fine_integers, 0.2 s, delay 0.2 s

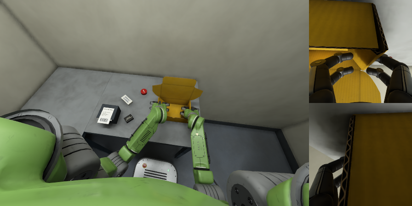R 529 -168 23, 71 -1 -70, -2 100 -3, 10, tips 18 -11 130, 18 15 128, -18 11 130, -18 -12 129. L 513 48 57, 69 4 -72, -6 100 0, 31, tips 18 24 131, 18 -23 131, -18 -24 131, -18 22 129. Base. Head 10 58. Camera 92 12 750, 53 9 -85, 17 -98 0
52928,-16761,2337,-382,23451,-310,1013,1818,-1112,13020,1842,1501,12795,-1842,1058,12971,-1842,-1221,12899,51298,4755,5718,-701,23802,298,3124,1827,2380,13115,1842,-2344,13134,-1842,-2353,13102,-1842,2172,12878,0,0,0,1759,10109

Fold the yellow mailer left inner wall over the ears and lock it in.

52779,-16799,1132,-351,23106,-291,664,1822,-831,12863,1842,1489,12802,-1842,670,12776,-1842,-1079,12824,51670,5417,6274,-2468,24241,798,2821,1829,2259,13121,1842,-2147,13088,-1842,-2348,13040,-1842,2567,13313,10,-12,-1,1739,10103
